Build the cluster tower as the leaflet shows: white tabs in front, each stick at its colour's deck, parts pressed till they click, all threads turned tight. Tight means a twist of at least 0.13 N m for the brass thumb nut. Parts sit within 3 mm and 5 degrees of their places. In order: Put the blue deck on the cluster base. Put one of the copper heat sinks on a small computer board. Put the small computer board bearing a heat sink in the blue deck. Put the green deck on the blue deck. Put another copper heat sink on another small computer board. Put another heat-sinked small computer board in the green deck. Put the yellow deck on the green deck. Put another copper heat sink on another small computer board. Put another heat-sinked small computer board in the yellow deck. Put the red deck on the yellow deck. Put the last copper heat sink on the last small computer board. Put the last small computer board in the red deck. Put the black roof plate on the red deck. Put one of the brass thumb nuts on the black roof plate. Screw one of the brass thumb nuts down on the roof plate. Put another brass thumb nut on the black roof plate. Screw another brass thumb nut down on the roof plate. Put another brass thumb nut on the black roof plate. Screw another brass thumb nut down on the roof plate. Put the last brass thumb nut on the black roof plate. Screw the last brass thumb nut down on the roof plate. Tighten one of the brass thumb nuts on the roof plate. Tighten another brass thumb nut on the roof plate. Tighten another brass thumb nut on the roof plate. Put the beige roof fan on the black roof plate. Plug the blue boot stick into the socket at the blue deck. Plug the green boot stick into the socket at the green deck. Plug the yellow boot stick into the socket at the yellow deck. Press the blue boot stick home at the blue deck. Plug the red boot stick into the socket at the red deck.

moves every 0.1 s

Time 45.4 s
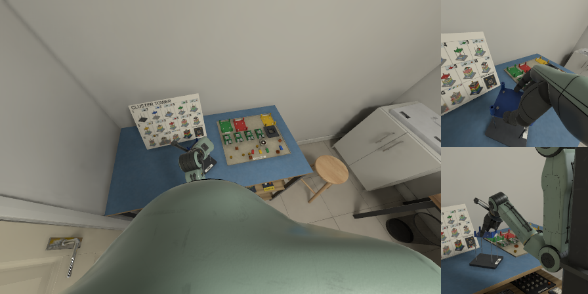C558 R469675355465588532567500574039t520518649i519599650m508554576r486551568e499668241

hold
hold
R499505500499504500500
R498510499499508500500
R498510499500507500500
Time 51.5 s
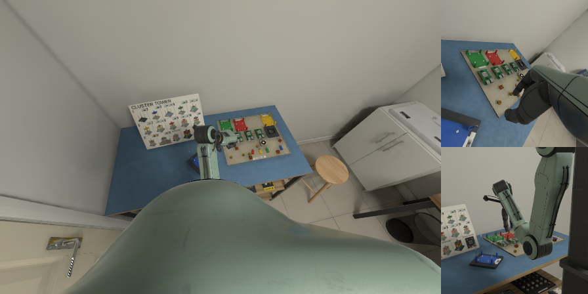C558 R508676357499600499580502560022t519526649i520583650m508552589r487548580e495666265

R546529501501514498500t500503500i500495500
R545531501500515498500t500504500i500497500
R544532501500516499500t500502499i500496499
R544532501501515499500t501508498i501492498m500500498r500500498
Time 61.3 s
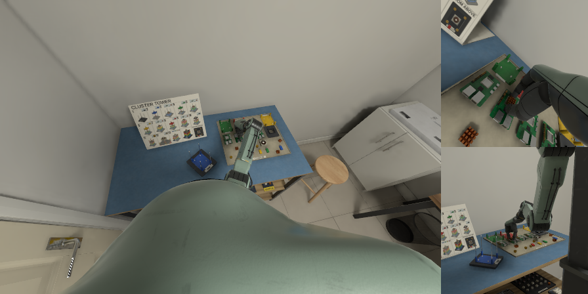C558 R531712407503600503467498594010t522535649i521576650m508553576r486551569e516651297

Rt498495500i500503500m500497507r500499506
Rt498497500i500501500m500499508r500499506
Rt498498500m500501505r500498505
Rm500502504r500498505
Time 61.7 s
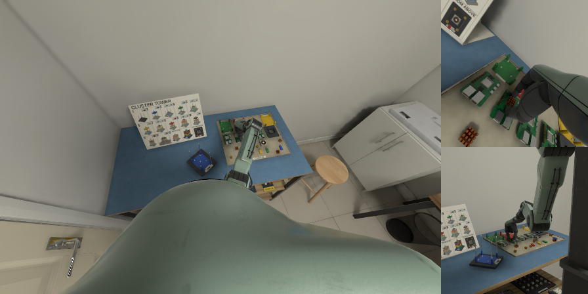C558 R531712407503600503467498594015t520532649i521580650m508552585r487549577e516651297

Rt498499500m500500503r500499503
Rm499500503
R500498500t499496500i499503500
R500490500500502500500t499492500i499506500m500500502
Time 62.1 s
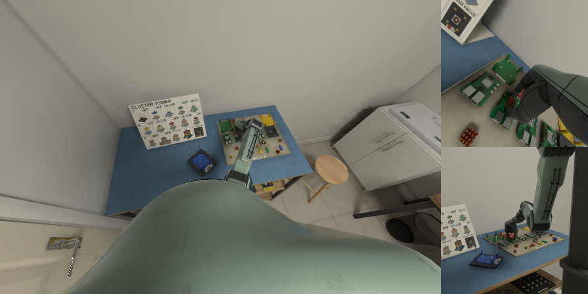C558 R531712407503600503467498594017t518531648i520580650m508552589r487548580e516651297

R500482500500505500500t501493500i499507500m500500501
R499484500501510500500t501497500
R499492499502515500500
R499496499502518500500
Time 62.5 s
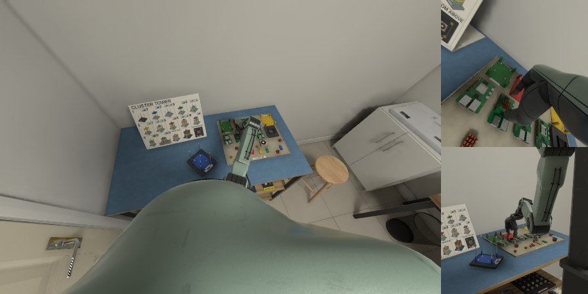C558 R531707407503600504478497598026t519525648i520587650m508552590r487548580e513654294

R499496500502518500500
R499497500502518499500
R499498500502518499500
R498497500502518500500
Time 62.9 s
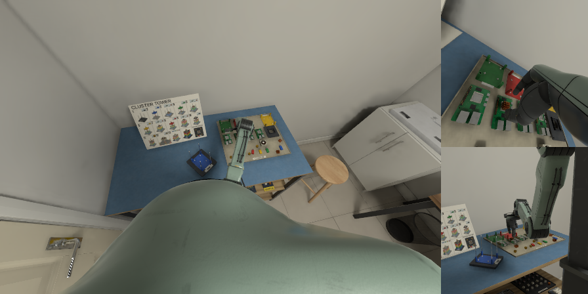C558 R531705407505600506510494599026t519525648i520587650m508552590r487548580e509656290

R498497499502518500500
R498498499502518499500
R498498500502517499500
R497498500501517500500
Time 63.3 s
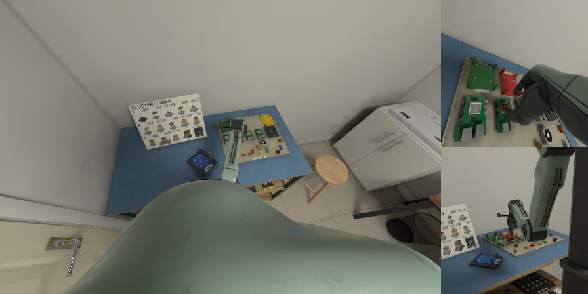C558 R531704407507599508536490593026t519525648i520587650m508552590r487548580e505658288

R497499500501518500500
R497500500502518499500
R497501500502518499500
R498502500502518499500
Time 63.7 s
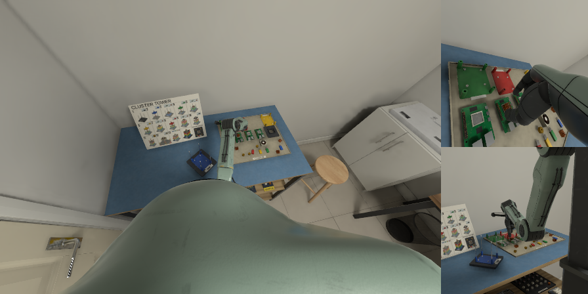C558 R529704407509599508560488579026t519525648i520587650m508552590r487548580e502657290

R498502500502518500500
R498503500502518500500
R499503500501518499500
R498503500501517499500
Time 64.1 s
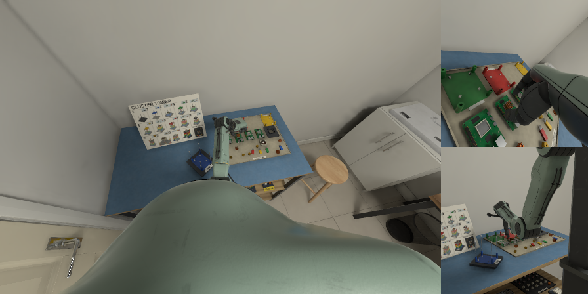C558 R529705407512599508579486559026t519525648i520587650m508552590r487548580e499655294

R498504500502518500500
R499504500502518500500
R500503500501518500500
R499502500501517500500
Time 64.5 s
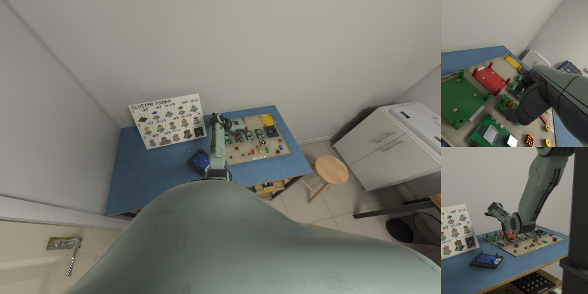C558 R529706407514599508592484535026t519525648i520587650m508552590r487548580e496651301

R499503500501515500500
R499502500501509500500
R499500500500503500500
hold
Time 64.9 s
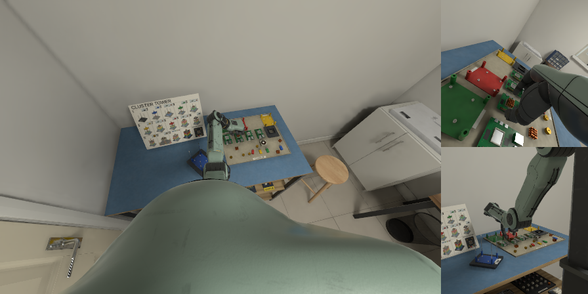C558 R528707406515599507597484521026t519525648i520587650m508552590r487548580e495647306

hold
hold
hold
hold
R502506498500499500500
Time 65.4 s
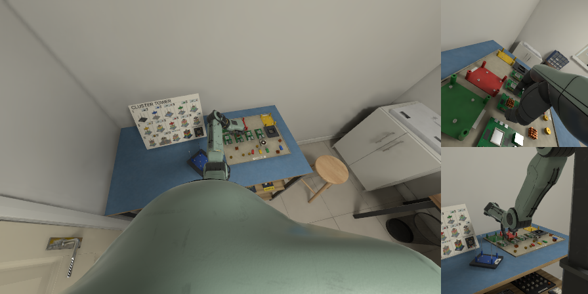C558 R528707406515599507596484521026t519525648i520587650m508552590r487548580e495647306

R503513496500498499500
R502515496
R501512498
R500507500
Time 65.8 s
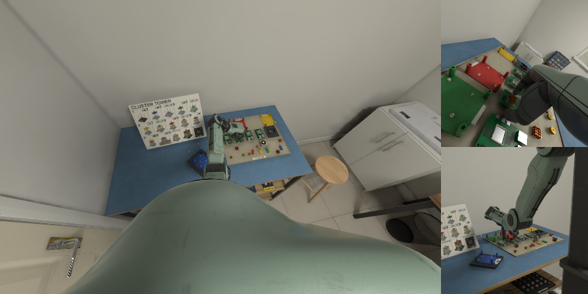C558 R529713405516599507596483523026t519525648i520587650m508552590r487548580e495648305

hold
hold
Rt501503500i500499500
Rt500506500i500495500
Rt500505500
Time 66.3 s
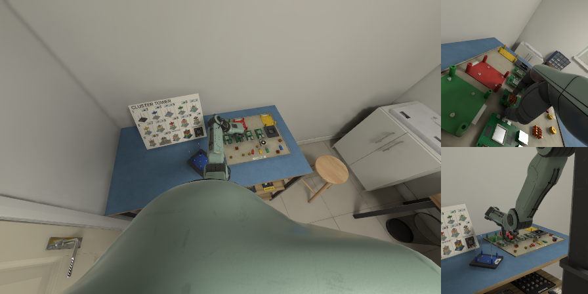C558 R529713405516598507596483522022t519528649i520585650m508552589r487548580e495648305

Rt500504500i500495500
Rt500498500i500495500
Rt501500500i500499500
Rt501508498i501493498m500500499r500500499
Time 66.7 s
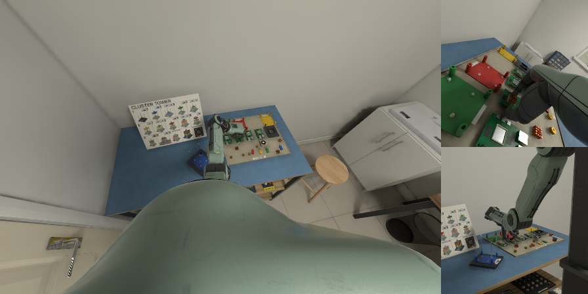C558 R529713405516598507596483522021t519528649i520583650m508552589r487548580e495648305

Rt501516497i502486496m500500496r500500496
Rt502520495i503481495
Rm500500496r500500496
Rm500500496r500500497
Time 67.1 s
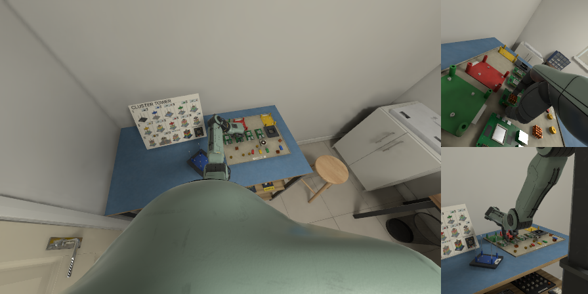C558 R529713405516599507596483522017t520531648i520581650m508552585r487548575e495648305

Rm500500496r500500497
Rm500500496r500501497
R500498500m500500496r500501497
R500487500
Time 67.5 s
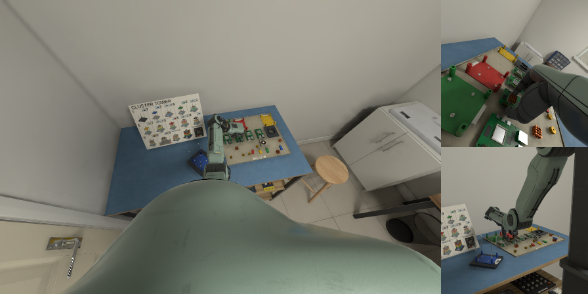C558 R529712405516599507596483522017t520531648i520581650m508553579r487549571e495648305

R498475499m500500497r500501497
R492468493500498500500
R484467486500495500500m500501498r500501498
R475468480500493500500
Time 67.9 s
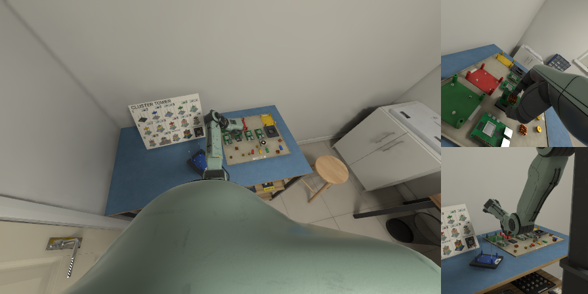C558 R524698401515598509595483527018t520531648i520581650m508553577r487550568e494652299

R468469475499491499500m500501499r500502499
R465470473499491499500
R466471473499491500500
R466471473498491500500
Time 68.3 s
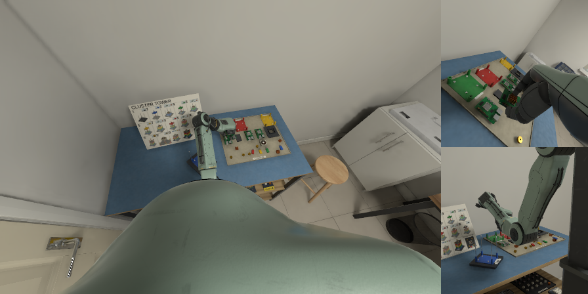C558 R510685390514598510590483540018t520531648i520581650m508554576r486552567e490658287

R466472473498490500500
R465472473499490500500
R465473472498491500500
R464476471498490499500
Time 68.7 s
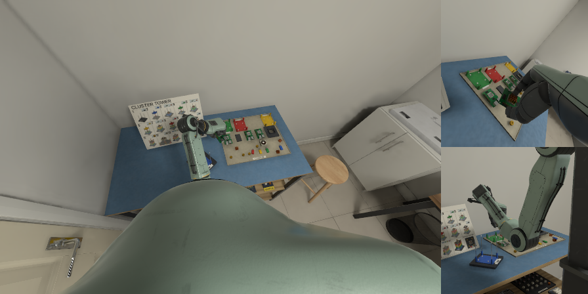C558 R494673377514598511583483553018t520531648i520581650m508554576r486552567e487661279

R462480471499490499500
R461488470499490500500
R459496469498489500500
R460508469498490500500
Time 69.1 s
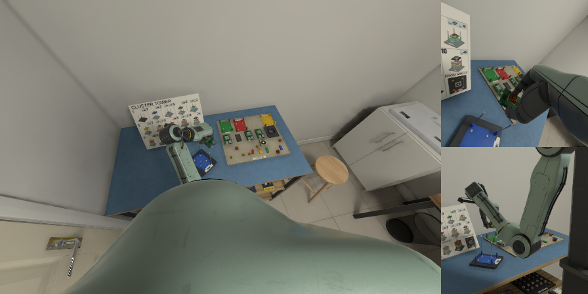C558 R477669364513598513573482566018t520531648i520581650m508554576r486552567e484664271

R463516471498491500500
R471520477499493500500
R480519485499495500500
R490512492499497501500
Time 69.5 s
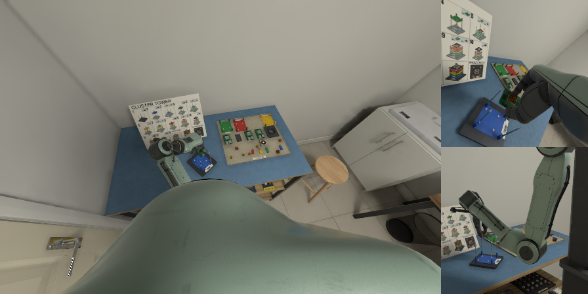C558 R466677355512598513567482572018t520531648i520581650m508554576r486552567e486666261

hold
hold
hold
hold
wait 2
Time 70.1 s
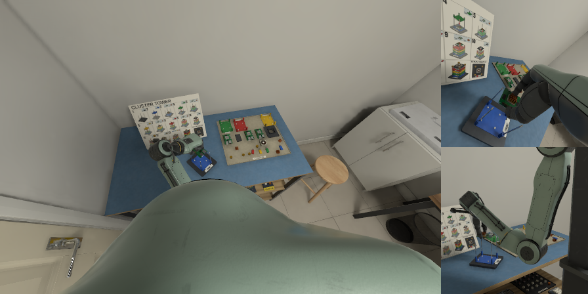C558 R466677355511599513566483573018t520531648i520581650m508554576r486552567e486666261

hold
hold
R500510500499500500500
R501521500499501500500
R501529500
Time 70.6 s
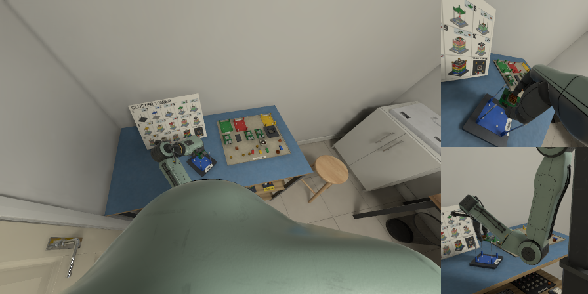C558 R466683355511599511567484572018t520531648i520581650m508554576r486552567e487666260

R500532500
R500534500
R500534500
R500534500
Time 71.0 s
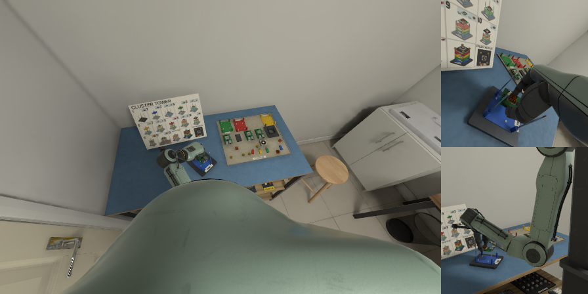C558 R466698355512599511567484572018t520531648i520581650m508554576r486552567e490667256

R500533499
R500528499
R500521500
R500514500
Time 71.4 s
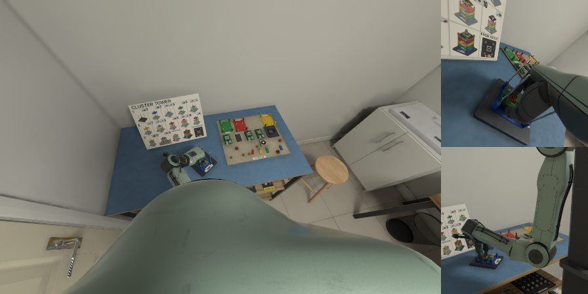C558 R466710355512599511567484572018t520531648i520581650m508554576r486552567e491667253

R500508500
hold
hold
R500502500
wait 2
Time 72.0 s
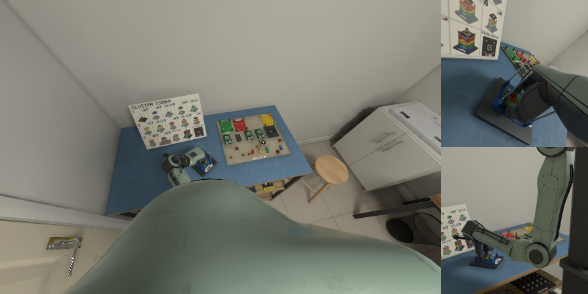C558 R466711355511599512567484572018t519531648i520582650m508554576r486552567e491667253

R500507500498500501500t503526492i504474492
R500513500497500502500t503528491i504472491
R501517500497500501500t504528491
R501521500497500501500t504528491
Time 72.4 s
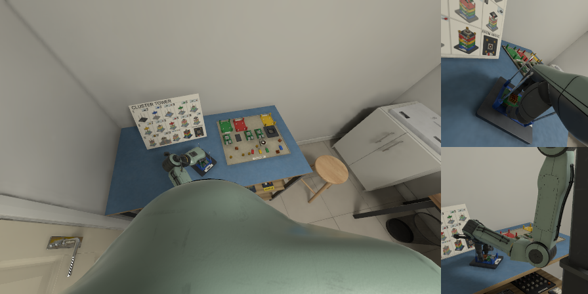C558 R465711356508599510568487573017t519532648i520582650m508554576r486552567e491667255

R501521500497500500500
R501520500t504527492
R501516500499500498500
R501510500500500497500
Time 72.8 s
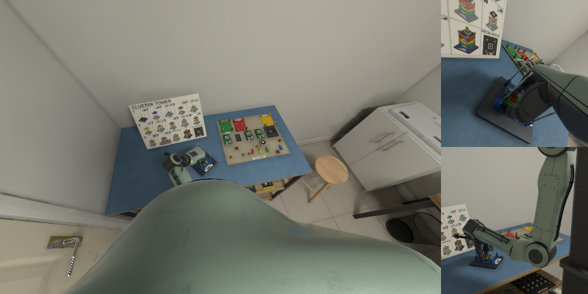C558 R465711356508599510568487572016t519533647i520582650m508554576r486552567e491667255

R501505500501499497500
R501502500501500497500t503521495i504478494
R501501500t501507499i501492499
R500501500501500498500t499500500i500501500
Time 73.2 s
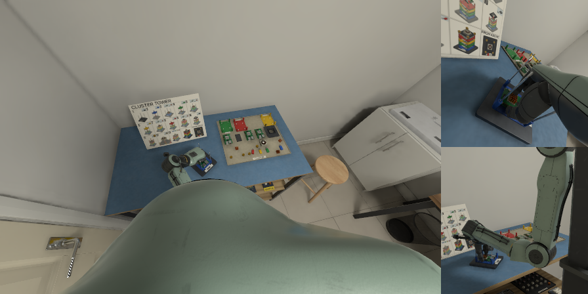C558 R466711355510599511568485572017t519532648i520582650m508554576r486552567e491667254

hold
Rt500500499i500501500
R501502500t500499500i500501500
Rt500497500i500503500
Rt500497500i499504500
Ri499505500
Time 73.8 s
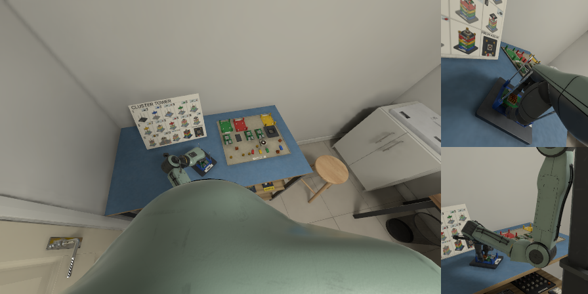C558 R466711355511599512567484572020t519529647i520584649m508554576r486552567e491667253

Rt500497500
Rt500497500i499506500
Rt499496500
hold
Rt499497501i500498500
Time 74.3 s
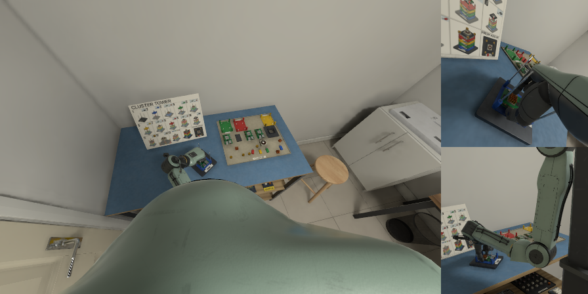C558 R466711355511599512567484572025t519528647i519589649m508554576r486552567e491667253

hold
R500499499
R500488500i500499500
R500474500
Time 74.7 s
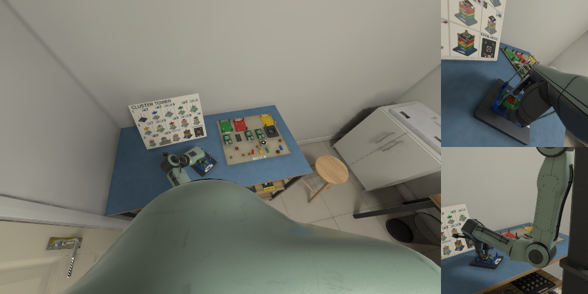C558 R466707355511599512567484572025t518526648i519586649m508554576r486552567e491667253

R500464500t501499500m500499506r500498505
R500460500m500498509r500496508
R500458500t501500501m500498509r500497508
R501458500i500501501m500500507r500499506
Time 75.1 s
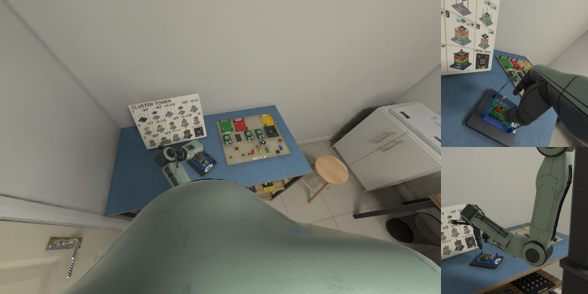C558 R466689355511599512567484572025t519525648i519587650m508551585r487548576e489667256

R501458501t500500501m500501504r500500504
R502460504t500497500i500502500r500500503
R509467517501503502500t500494500i500505500m500500502
R518475531502507504500t501491500i500508500
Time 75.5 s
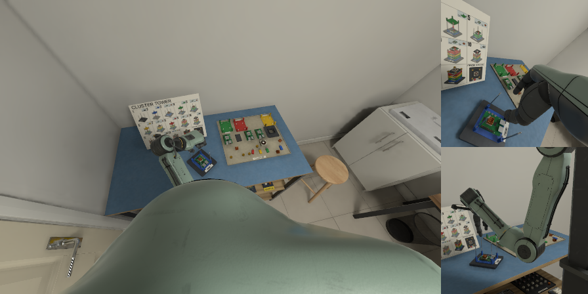C558 R469673360509599513570484570031t519521649i520591650m508552589r487548579e485665264

R524484540503509504500t501490500i500510500m500500501
R527492544504509504500t500489500i500511500
R527499545504509505500t500491500i500508500
R527505544504510505500t500495500
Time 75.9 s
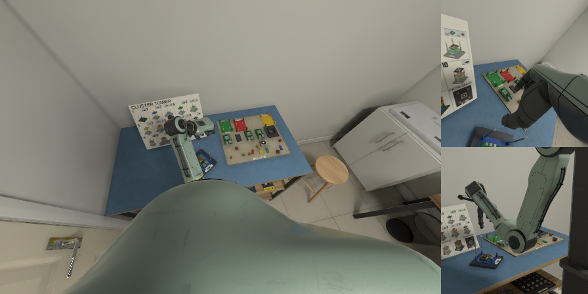C558 R478670377505599515579487560048t519510649i520602650m508552590r487548579e483661277

R526513542505510505500
R525519541505509504500
R524524540505509504500
R523527539505509505500
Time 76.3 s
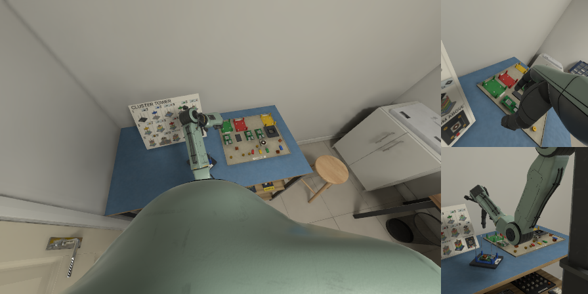C558 R491679397499598521588491546051t520508649i520604650m508552590r487548579e486657288

R522529538505509505500
R522530537505508504500
R522530536505508504500
R521530535504509504500
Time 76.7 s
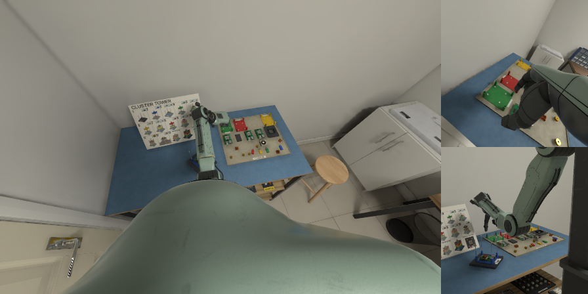C558 R500692414496596527594495534051t520508649i520604650m508552590r487548579e488652299

R519527533504508504500
R517524530504507504500
R515522526504506504500
R514520523504505503500
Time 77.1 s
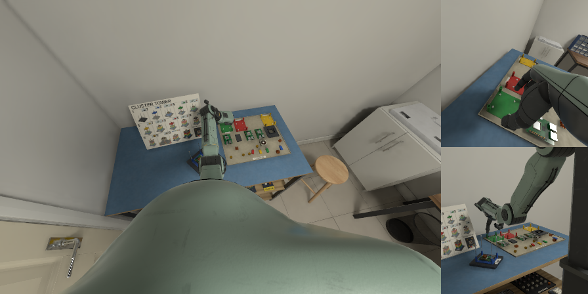C558 R508702427493595532597499524051t520508649i520604650m508552590r487548579e491643311

R510515517502504502500
R504507508
R500502501
hold
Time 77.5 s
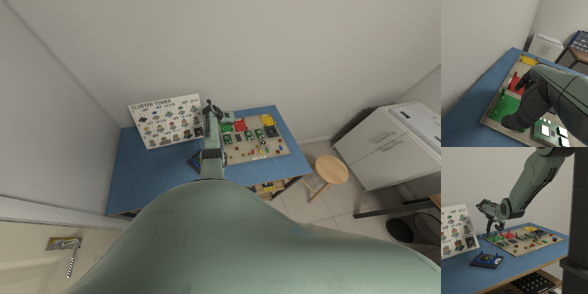C558 R510705430493594533598500521051t520508649i520604650m508552590r487548579e492638317

R499500499501500500500
hold
hold
hold
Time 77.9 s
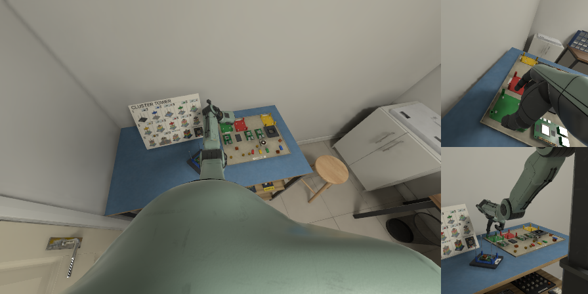C558 R510705430493594533598500521051t520508649i520604650m508552590r487548579e491638316

hold
R500509500
R500519500
R500520500
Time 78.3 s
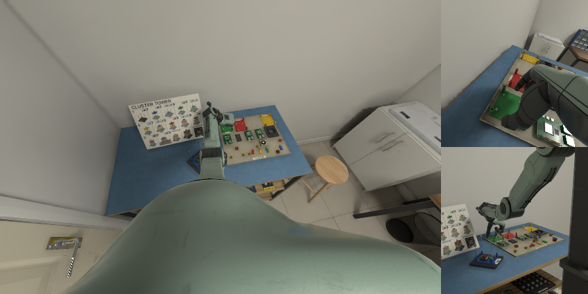C558 R510710430493594533598500521051t520508649i520604650m508552590r487548579e491637318

R500515501
R500512501
R500511499500501500500
R500507499
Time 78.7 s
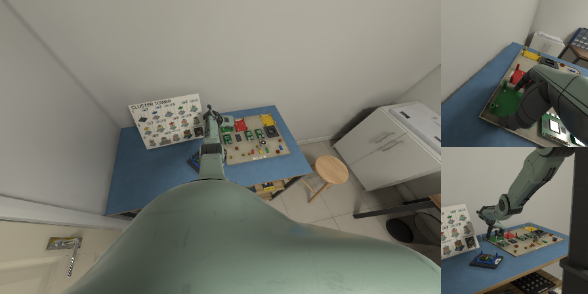C558 R510715431493594533598500520051t520508649i520604650m508552590r487548579e491634321

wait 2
Rt500502500
Rt500506500i500496500
hold
Rt500505500
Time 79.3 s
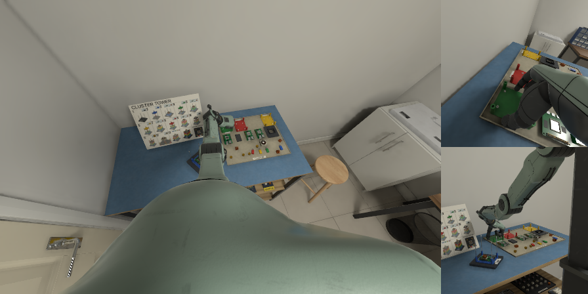C558 R509715431493594534598500520048t520510649i520602650m508552590r487548579e491633321

Rt500505500i500496500
Ri500496500
Ri500496500
Rt500505500i500496500
Ri500495500
Rt500505500
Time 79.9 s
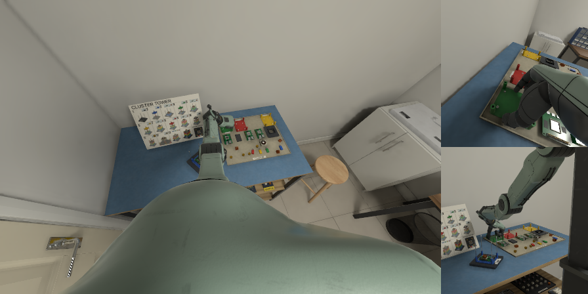C558 R510715431493594534598500520042t520514649i520597650m508552590r487548579e491633321

Rt499505500i500495500
Ri500500499
Rt499501500i500499500
Rt499506499i500493499m500500499r500500499
Rt500512499i501487499m500499496r500500496
Rt500516498i501483498
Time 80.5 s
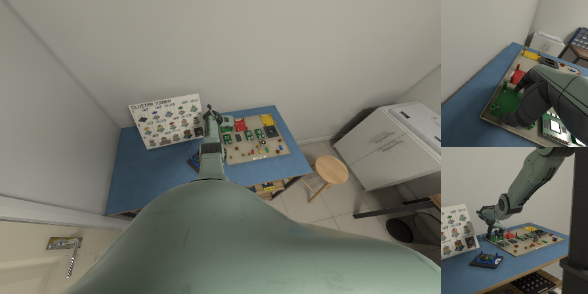C558 R510715431493594534598500520039t520515649i519596650m508552587r487549577e491633321

Ri502484498m500500496r500500496
Rm500500496r500500497
Rm500500496r500500497
Rm500500496r500501497
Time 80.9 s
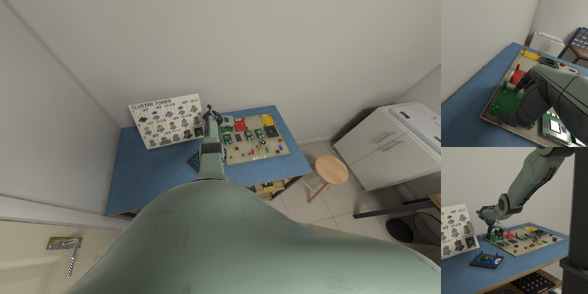C558 R510715431493594534598500520039t521516649i520596650m508552582r487549573e491633321

hold
R500500500m500500496r500501497
R500489500
R500475499m500501497r500501497
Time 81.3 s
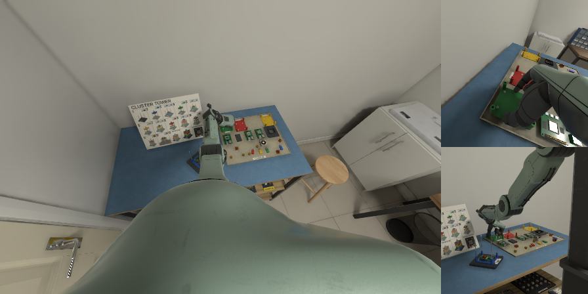C558 R510712430493594533598500520039t520516649i520596650m508552578r487550569e491634320

R498467496500499500500
R496466492500498500500
R492471486500496500500m500501499r500501499
R489477480500494500500
